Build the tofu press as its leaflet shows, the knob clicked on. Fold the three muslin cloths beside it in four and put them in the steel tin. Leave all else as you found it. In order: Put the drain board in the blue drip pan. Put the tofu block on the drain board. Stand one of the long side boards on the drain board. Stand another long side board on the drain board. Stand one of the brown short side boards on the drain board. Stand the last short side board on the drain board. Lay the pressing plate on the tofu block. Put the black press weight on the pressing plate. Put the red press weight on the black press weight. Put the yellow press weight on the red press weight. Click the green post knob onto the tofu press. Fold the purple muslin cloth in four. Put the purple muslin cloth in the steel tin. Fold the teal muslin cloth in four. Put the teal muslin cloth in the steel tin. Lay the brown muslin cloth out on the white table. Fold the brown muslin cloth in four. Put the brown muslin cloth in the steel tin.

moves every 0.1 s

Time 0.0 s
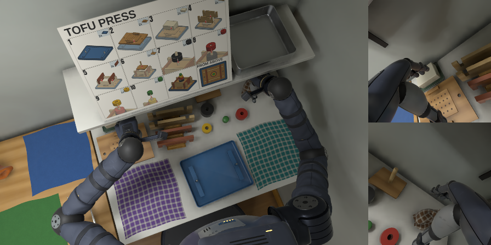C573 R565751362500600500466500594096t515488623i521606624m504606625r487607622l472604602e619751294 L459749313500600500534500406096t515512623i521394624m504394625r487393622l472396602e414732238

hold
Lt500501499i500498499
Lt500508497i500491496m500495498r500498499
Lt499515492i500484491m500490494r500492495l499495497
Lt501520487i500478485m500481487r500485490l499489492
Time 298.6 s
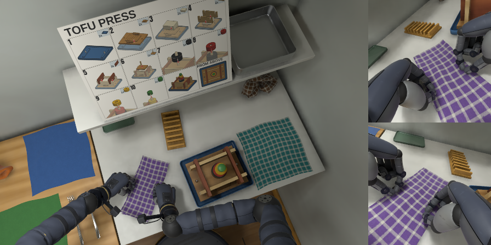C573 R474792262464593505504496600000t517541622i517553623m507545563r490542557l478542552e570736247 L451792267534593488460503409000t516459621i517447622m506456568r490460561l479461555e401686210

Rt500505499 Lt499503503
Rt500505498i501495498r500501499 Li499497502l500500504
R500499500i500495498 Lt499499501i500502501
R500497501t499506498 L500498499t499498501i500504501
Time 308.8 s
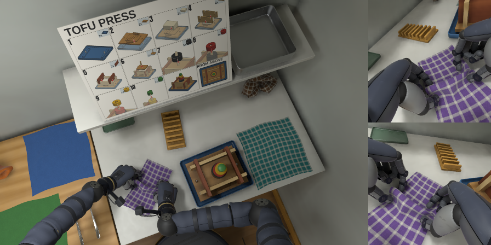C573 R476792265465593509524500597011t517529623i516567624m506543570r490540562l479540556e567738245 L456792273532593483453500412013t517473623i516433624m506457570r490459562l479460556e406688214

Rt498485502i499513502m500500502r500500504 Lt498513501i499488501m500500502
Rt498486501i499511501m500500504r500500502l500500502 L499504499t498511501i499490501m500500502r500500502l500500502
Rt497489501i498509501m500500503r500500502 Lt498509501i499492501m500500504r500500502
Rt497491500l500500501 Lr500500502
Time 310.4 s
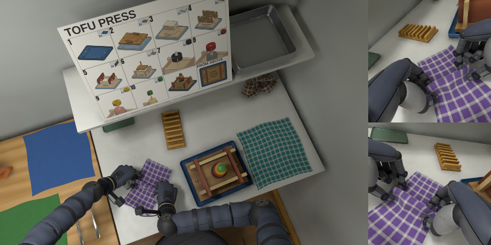C573 R476792265465593509524500597002t516535622i516560623m506544570r491540562l479540556e567738245 L456792273532593483453500412004t517466623i516438624m506457570r491460562l479461556e406688214

Rt498486502i498512502m500500502r499501504l500500503 Lt498512502i499490502m500500502r500500502l500501503
Rt499488502i499511502m500500502r500500502l500500502 Lt498510501i499492501m500500502r500500502l500500502
Rt499490501i499510501r500500502 Lt498508501i499493501m500500502
Ri499508501m500500502l500499501 Lt497507501i498494501m500500502r500500502l500499501
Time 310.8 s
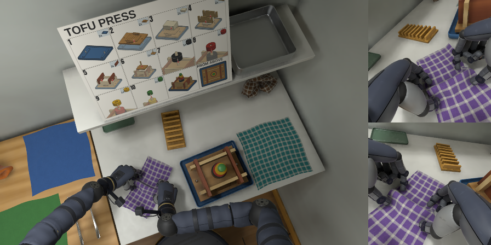C573 R476791265465593509524500597020t516522624i516571625m507544573r490540566l479540559e567738245 L456791273532593483453500412019t516477624i516429625m506457572r491460564l479461559e406688214

Rt498494501 Lm500500502
Rm500499501
Rt499503500i500498500r500500499 Li499498500
Rt500509498i501491498m500500497r500500497l501500498 Lt497502500
Rt500512498i501488498m500500497 Lt497501500
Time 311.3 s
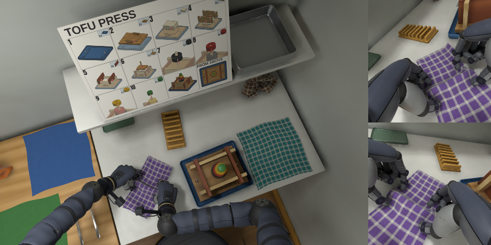C573 R476791265465593509524500597020t516522624i516571625m507544574r490540565l479539559e567738245 L456791273532593483453500412022t516480625i515428626m507457574r491460565l479461559e406688214

Rm500500497r500500497l501500497 Lt497500500i499499500
Rt499506499i500497499m500500497r500500497 Lt498499500i500502500
Rt498502500i499500500m500500497l501500498 Lt500493499i501508499m500500499r499500499l500500499
Rt498499501i499502501m500500497r500500497l500500498 Lt500489498i502512498m500500497r500500497l501500497
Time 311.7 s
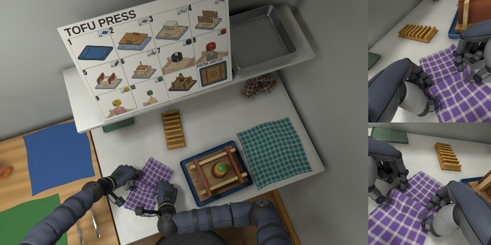C573 R476792265465593508524500597007t517531623i516562623m507544569r490540562l479539556e567738245 L456791273532593483453500412021t516479625i515429626m507457574r490460565l479461559e406688214

Rt498498501i499503501m500500497r500501498l500501498
Rm500500499l500501499 Lt499494499i500505499m500500497r500500497
Rm500500501r500501501l500500501 Lt498499500i499500500m500500497r500500497l500500498
Rm500500503r500500502l500500502 Lt498502501i499498501m500500497l500500498
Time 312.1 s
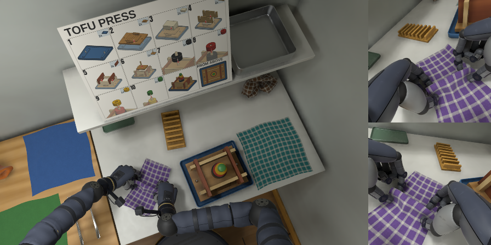C573 R476792265465593508524500597008t517531623i516563624m507544568r490541561l479540555e567738245 L456792273532593483453500412007t517470623i516439624m507457569r490460561l479461556e406688214

hold
Rr500500502l500500502 Li500497501r500499500
Rt498498501i499504501m499500505r500500504l500499504 Lt498503501i499496501m500500505r500500504l500500504
Rt499501500i500501501 Lt499500500i500499500m500500506r499500505l500500505
Rt499508498i501494499m500500501r500500501l501500500 L499503500t499494499i500505499m500500503r499500503l500500502
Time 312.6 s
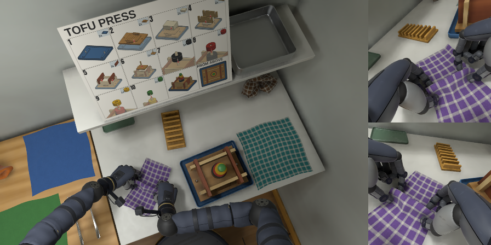C573 R476791265465593509524500597008t517531624i515564624m506543573r490540565l478539559e567738245 L456791273532593483453500412008t517470623i516437624m507457572r490460564l479461558e406688214

R501502501t500517494i502484495m500500497r500500497l501500497 L499502500t500485496i502514496m500499498r500499498l500499498
R501500501t501525491i503477491 L499500500t501477492i504522492m500500497r500500497
R500498501i503481492m500500497r500500497l501500497 L500498500t501479492i503520492m500500497r500500497
Rt500509497i501492497m500500497r500500497 Lt501484494i502515494m500500497r500500497l501499498
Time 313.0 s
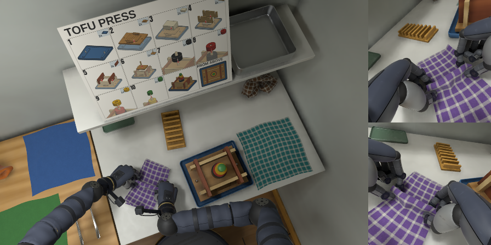C573 R476792265465593508524500597000t516541621i516556622m506543570r490540562l479539556e567738245 L456792273531593483453500412000t517462622i519446623m507457570r490460562l478460556e406688214

Rt500502500i501498500m500500497l501501498 Lt500485495i500513495m500500497l501499498
Rt499501500i500498500m500500497r500500497l500500498 Lt499488496i499511496m500500497r500499497l501499498
Rt499499501i500500501m500500497l500500498 Lt499493498i499507498m500500497r500499497l500500498
R500499500m500500497r500501498l500500498 L500499500m500500497l500500498
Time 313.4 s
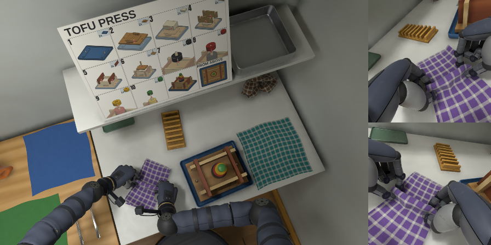C573 R476791265465593508524500597000t516540622i516556623m506544566r491540559l479540553e567738245 L456791273531593483453500412000t516462623i517446624m507457566r490459558l479459553e406688214

R500497499m500501498l500501499e500498504 L500497500t500492498r500499498l500500498
R500497500 Lm500499498l500499498
Rr499501500l500501500 L500499499i501508497
R500500500m500500501 Lt500491497r499499499
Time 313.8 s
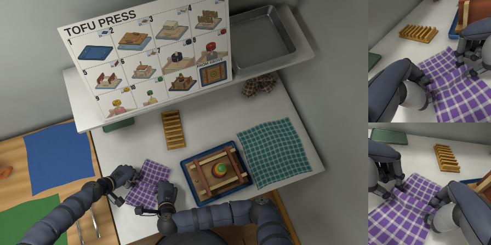C573 R476790265465593508524500597000t515540622i516556624m506545564r490541558l479541552e567737246 L456790273531593483453500412000t516462623i516446624m507456563r490458557l478458551e406687214

L500500500m500499499
hold
Rl500500501
hold
R500499500 L500499500
R500496500 L500496500
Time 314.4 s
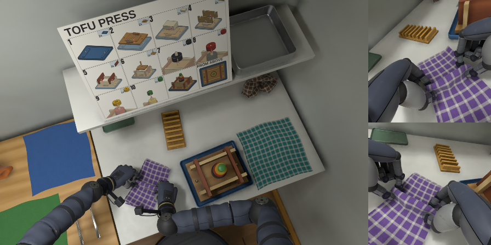C573 R476790265465593508524500597000t515540622i516556624m507544565r490542558l478541553e567737246 L456790273531593483453500412000t516461623i516446624m507455562r490457556l478458551e406687214

R500493500m500500501 L500493500
R500492500 L500491500
R500490500 L500490500
R500489500 L500489499
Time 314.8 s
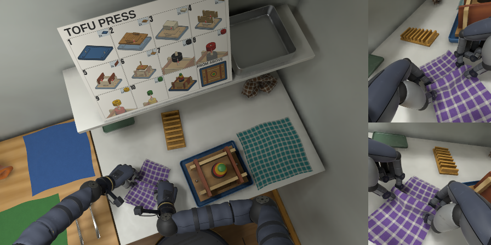C573 R476786265465593508524500597000t515540622i516556624m507544566r490542558l478541553e567737246 L456786273531593483453500412000t516461623i516446624m507455562r490457556l478458551e405683214

R500488500 L500488499
R501488500 L499488500
R501488500 L500488500
R500488500 L500488500
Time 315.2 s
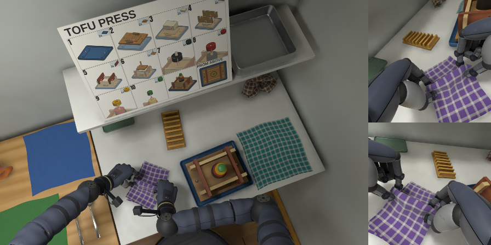C573 R476781265465593508524500597000t515540622i516556624m507544566r490542558l478541553e567736247 L456781273531593483453500412000t516461623i516446624m507455562r490457556l478458551e404678214

R500488500e499495505 L500488500
R500489500 L500489500
R500490500 L500490500
R500492500 L500492500
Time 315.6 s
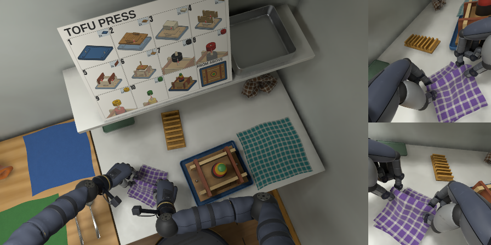C573 R476777265465593508524500597000t515540622i516556624m507544566r490542558l478541553e567735249 L456777273531593483453500412000t516461623i516446624m507455562r490457556l478458551e403674214

R499493500 L500493500
R500495500 L500495500
R500497500 L500497500
hold
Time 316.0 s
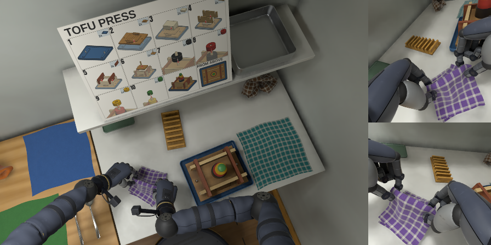C573 R476774265465593508524500597000t515540622i516556624m507544566r490542558l478541553e567734249 L456774273531593483453500412000t516461623i516446624m507455562r490457556l478458551e403672213

hold
R500500499 L501499500
R500497499 L501497500
R501494500 L500494500
R501492500500499500500 L500492500500499500500
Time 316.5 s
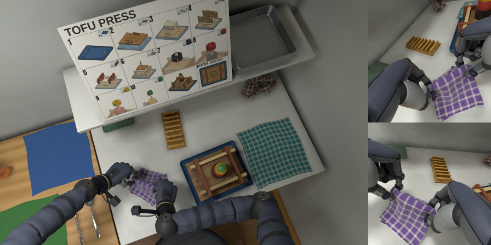C573 R476773265465593508524500597000t515540622i516556624m507544566r490542558l478541553e567734250 L456773273531593483453500412000t516461623i516446624m507455562r490457556l478458551e403671213

R501490500 L500489499
R501487500500499500500 L501487499500499500500
R501485500500499500500 L500485499500499500500
R500483500500498500500e500493508 L501483499500498500500
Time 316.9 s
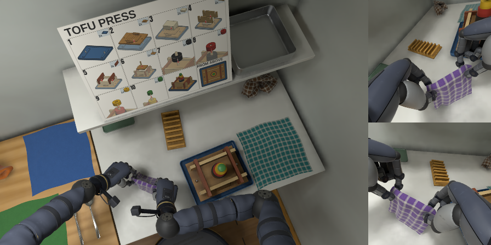C573 R477767265465593508522500597000t515540622i516556624m507544566r490542558l478541553e567733251 L456767273532593484455500411000t516461623i516446624m507455562r490457556l478458551e402666213

R501481500500498500500 L501481499500498500500
R502479500500497500500 L502479498500498500500
R503477501501496500500 L502477498501497500500
R505476502501495499500 L504476497502496500500
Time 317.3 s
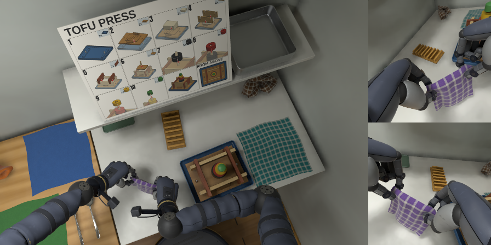C573 R478758266465593507517499599000t515540622i516556624m507544566r490542558l478541553e567730254 L457758272532594486459501409000t516461623i516446624m507455562r490457556l478458551e402658211

R507475502501494499500 L506475496503495501500
R509474502501492499500e510486512 L508474495505493501500
R511473502502491499500e514483514 L509473494506491502500
R512471503502489499500 L511471493506490502500
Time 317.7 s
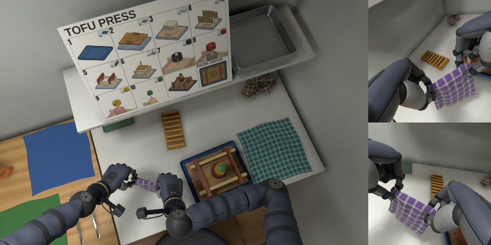C573 R482746266466594505505497600000t515540622i516556624m507544566r490542558l478541553e572724259 L460746270531595497470507405000t516461623i516446624m507455562r490457556l478458551e400649206

R512470503502488499500 L512469493506490502500e501476490
R513469503502488499500 L513469493506490503500
R513469503503488499500 L513469493507489504500
R513469504503488499500 L513470493507489504500e504483493
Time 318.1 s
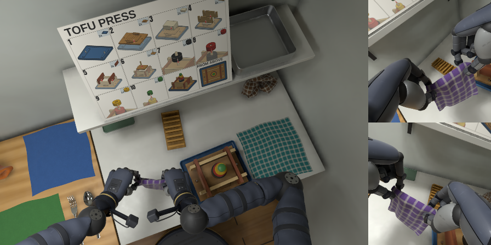C573 R487733268466594502487493599000t515540622i516556624m507544566r490542558l478541553e580716263 L465733268526596512485516402000t515461623i516446624m507455562r490457556l478458551e401639202

R512470503503488499500 L513470493506489503500e502489494
R511470503502489499500 L513471493506489504500e501494497
R510471504502489499500 L513472494506489505500e503496501
R511473503503490498500 L514474494505489505500
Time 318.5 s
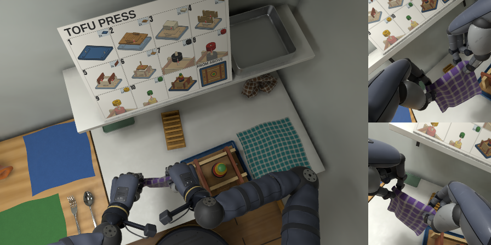C573 R492720269468595500470490595000t515540622i516556624m507544566r490542558l478541553e587707266 L470720266517596524500524403000t515461623i516446624m507455562r490457556l478458551e402635200

R511474503503490498500 L515474494505489505500
R511475503503490499500 L515475495505489506500
R511476504503491499500 L514476495505488506500
R510477503503492499500e516482500 L514477496505488506500
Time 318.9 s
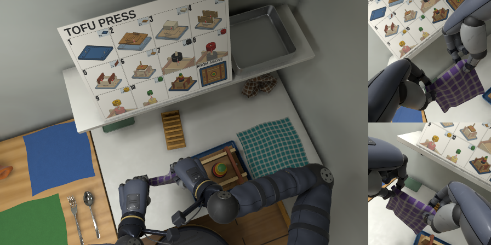C573 R497710271470595501457486589000t515540622i516556624m507544566r490542558l478541553e594699267 L476709264504594533514532406000t515461623i516446624m507455562r490457556l478458551e412627205

R509478503503492499500e515482500 L513479496504489506500e530485511
R508481502503492499500e513485499 L512481496503490506500e525493511
R507482502503493499500 L511483496503491505500e524493509
R506483502503494499500 L511484497503491505500e526490508
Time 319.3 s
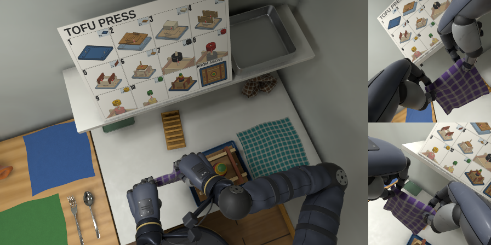C573 R500702271471596502448483584000t515540622i516556624m507544566r490542558l478541553e600693267 L480702262493593537524537410000t515461623i516446624m507455562r490457556l478458551e424622209

R506485502502494500500 L510485497502492505500e527489505
R506487502502495500500 L509487497502493504500
R505488502502495500500 L508488498502493503500
R504489501502496499500 L507489499502494503500
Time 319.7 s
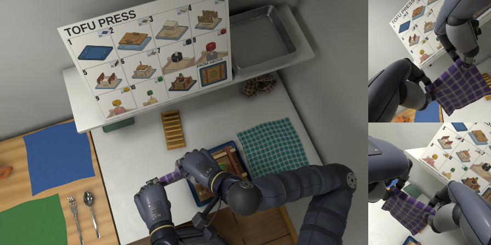C573 R503696272472596503442481579000t515540622i516556624m507544566r490542558l478541553e603689266 L484696261483591538532542415000t514461623i516446624m507455562r490457556l478458551e434618211

R503490501501497499500 L506491499501495503500
R502492501501497500500 L505493499501496503500
R502494501501497500500 L504494498501497502500
R502495500 L503495499501497502500
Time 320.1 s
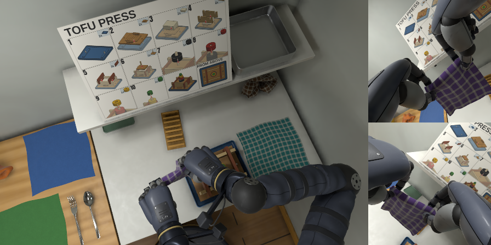C573 R504693273472596503438480576000t515540622i516556624m507544566r490542558l478541553e605687265 L486693261477589539535545418000t514461623i516446624m507455562r490457556l478458551e440616211

R502497500500499500500 L502496500
R501498500
hold
hold
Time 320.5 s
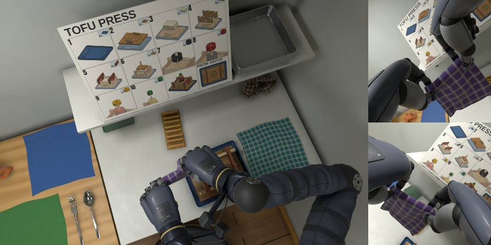C573 R504692273472596503437479575000t515540622i516556624m507544566r490542558l478541553e605687265 L486692261475589539536546419000t514461623i516446624m507455562r490457556l478458551e441616211

L500500499
hold
hold
hold
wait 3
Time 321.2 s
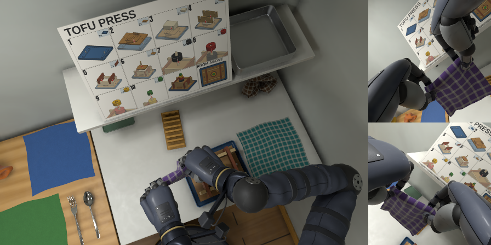C573 R504692273472596503437480575000t515540622i516556624m507544566r490542558l478541553e605687265 L486692261475589539536545418000t514461623i516446624m507455562r490457556l478458551e441616211

hold
Re496506501
Re490517502
R499500500e483527502
